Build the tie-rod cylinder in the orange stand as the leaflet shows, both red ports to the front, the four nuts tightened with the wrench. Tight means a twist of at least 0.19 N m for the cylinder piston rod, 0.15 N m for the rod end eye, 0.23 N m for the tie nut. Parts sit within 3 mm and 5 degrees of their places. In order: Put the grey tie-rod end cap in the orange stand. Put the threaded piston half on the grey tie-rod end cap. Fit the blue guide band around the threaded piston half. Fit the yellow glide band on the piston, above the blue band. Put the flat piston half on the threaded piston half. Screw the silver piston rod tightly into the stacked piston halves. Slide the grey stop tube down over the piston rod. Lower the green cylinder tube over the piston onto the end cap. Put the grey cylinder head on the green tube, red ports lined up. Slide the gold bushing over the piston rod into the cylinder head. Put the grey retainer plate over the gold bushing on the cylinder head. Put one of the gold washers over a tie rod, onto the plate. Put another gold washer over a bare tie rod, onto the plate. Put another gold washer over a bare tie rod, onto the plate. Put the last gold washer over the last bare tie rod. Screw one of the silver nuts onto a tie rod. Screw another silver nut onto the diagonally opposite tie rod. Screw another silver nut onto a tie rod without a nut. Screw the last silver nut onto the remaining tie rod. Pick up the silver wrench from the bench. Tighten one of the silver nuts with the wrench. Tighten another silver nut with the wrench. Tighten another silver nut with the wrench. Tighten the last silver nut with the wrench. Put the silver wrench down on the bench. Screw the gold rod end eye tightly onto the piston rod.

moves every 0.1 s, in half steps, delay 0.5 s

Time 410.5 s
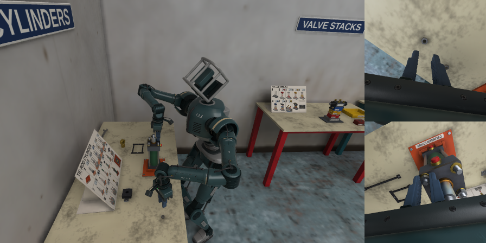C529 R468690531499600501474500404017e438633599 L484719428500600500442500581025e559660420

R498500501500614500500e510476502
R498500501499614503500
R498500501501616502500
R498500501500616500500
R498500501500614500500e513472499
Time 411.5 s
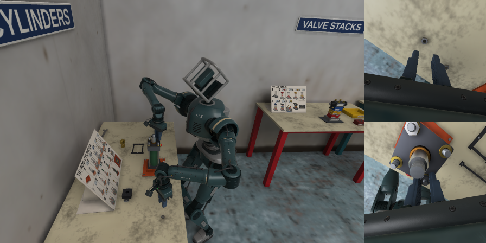C529 R468690531499600500436499577017e442620600 L484719428500600500442500581025e559660420

R501500502501616502500
R501500502500608500500
R500500500500566500500
R498500501500522500500
hold
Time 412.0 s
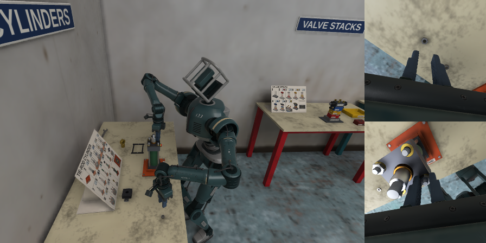C529 R468690531499600500539501592017e447613599 L484719428500600500442500581025e559660420

hold
R498500501500500500507
hold
hold
hold
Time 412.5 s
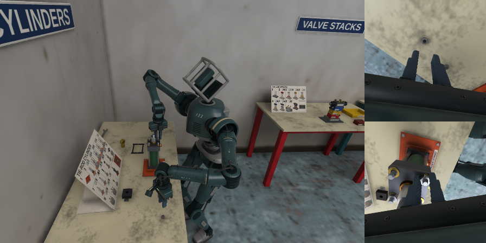C529 R468690531499600500586501552017e449609598 L484719428500600500442500581025e559660420

R502500499500474500500
R500500500500426500500
R499500498500396500500
R499500498500388500500e486526502
R499500498500386500500
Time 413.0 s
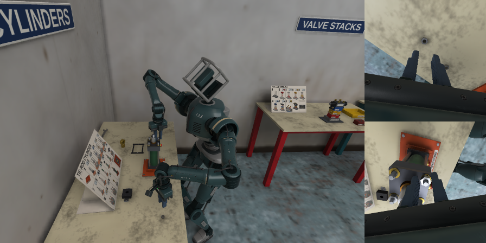C529 R468690531499600500586501552024e449609599 L484719428500600500442500581025e559660420

R502500499500384500500
R501500497501384502500
R500500500501386502500
R500500500502386499500e489522500
R502500499502386499500
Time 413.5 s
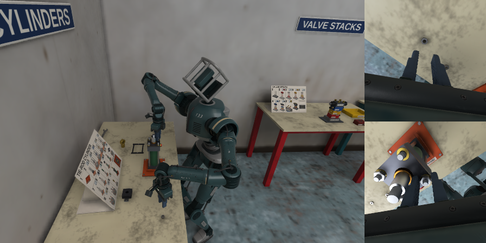C529 R467690531499600500523500597023e446614599 L484719428500600500442500581025e559660420

R501500497500386500500
R502500499500386500500e492520501
R502500499500386500500
R500500500500384500500
R500500500502384499500
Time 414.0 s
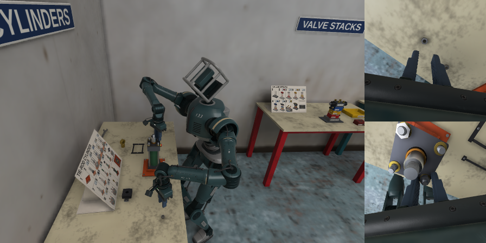C529 R468690531499600500418499557024e441623599 L484719428500600500442500581025e559660420

R501502502502386499500e493518499
R502500499499386498500
R502500499500386500500
R501500502500386500500
R501500502502386499500e497514497
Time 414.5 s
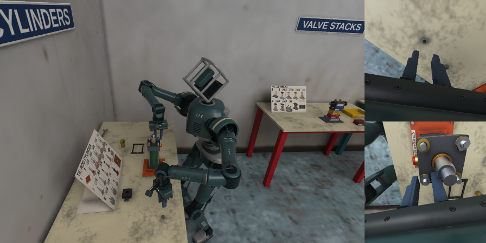C529 R468690531499600501412499453024e439630599 L484719428500600500442500581025e559660420

R500500500502386499500
R500500500500386500500
R498500501500384500500
R499502503500384500500e499510498
R500500500500412500500
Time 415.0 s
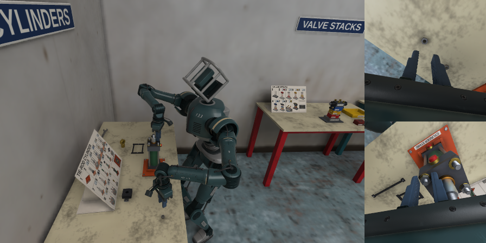C529 R468690531499600500501501400024e437635599 L484719428500600500442500581025e559660420

R500500500500458500500
hold
hold
hold
R500500500500500500497
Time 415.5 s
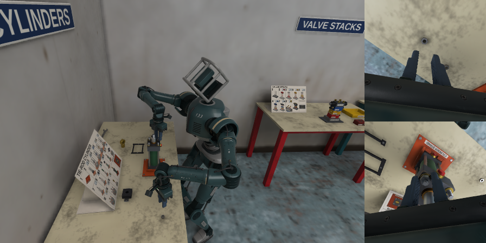C529 R468690531499600500585501448024e436639599 L484719428500600500442500581025e559660420

R500500500500500500496
hold
R500500500500500500497
hold
R500500500500500500497
hold
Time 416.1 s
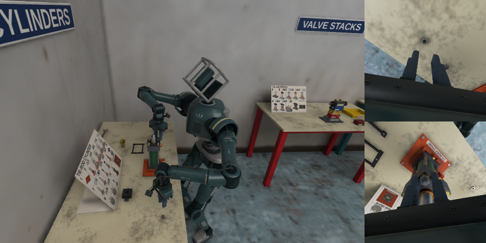C529 R468690531499600500588501452020e436639599 L484719428500600500442500581025e559660420

hold
R500500500500526500496
R500500500500572500509
R502500499500602500500
R502500499500610500500
R502500499500612500500e504480500
R500500500500612500500
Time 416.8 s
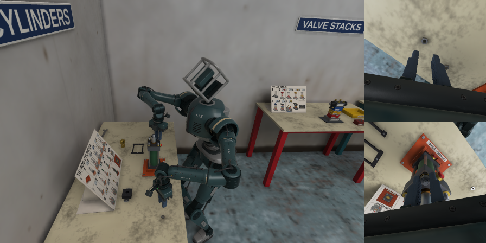C529 R468690531499600500588501452017e436639599 L484719428500600500442500581025e559660420

R499500498500612500500
R499500498500612500500e505480502
R499500498500612500500
R499500498498612501500
R499500498499612503500e507476501
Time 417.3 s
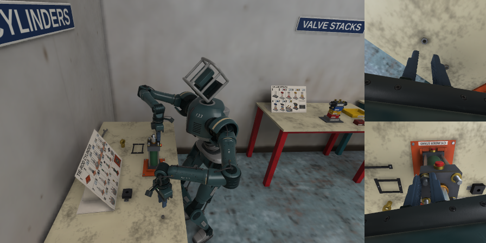C529 R468690531499600501508501400017e437635599 L484719428500600500442500581025e559660420

R499500498500612500500
R499500498500612500500
R500500500498612501500e509476501
R500500500500612500500
R498500501500612500500
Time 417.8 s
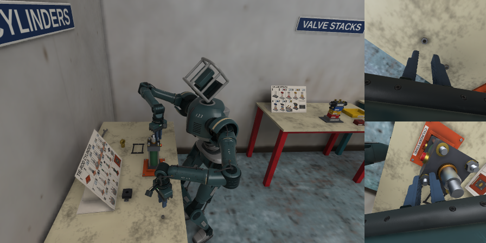C529 R468691531499600500417499445017e439630599 L484719428500600500442500581025e559660420

R498500501500612500500e513474499
R498500501501612502500
R498500501501612502500
R498500501500614500500
R500500500500588500509
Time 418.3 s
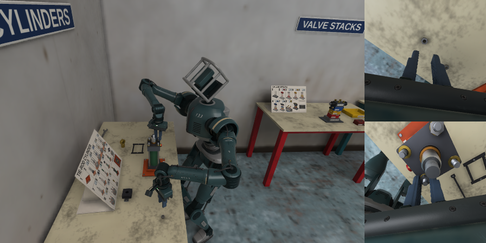C529 R468690531499600500407499537017e440625600 L484719428500600500442500581025e559660420

R500500500500542500500
R500500500500512500509
hold
hold
hold
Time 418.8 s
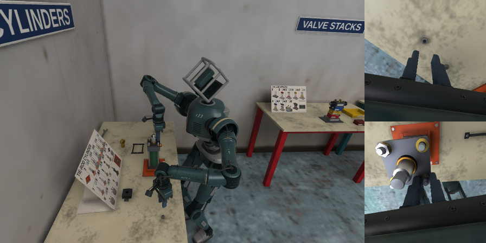C529 R468690531499600500487500599019e443618600 L484719428500600500442500581025e559660420

hold
R500500500500500500510
R500500500500500500506
hold
hold
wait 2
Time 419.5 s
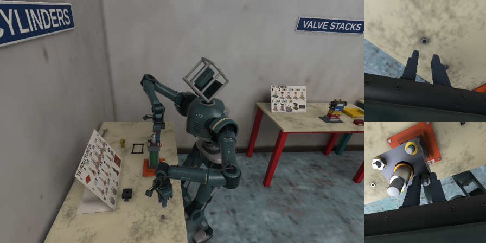C529 R468690531499600500506500600024e444617599 L484719428500600500442500581025e559660420

R499474503 L500510500500478500508
R493450509e514478522 L502522499500454500500
R479454537 L503528501500438500500
R465472567 L503530501500432500500
R456488586 L501530502500430500500
R452498592501500502500 L502532499500430500500
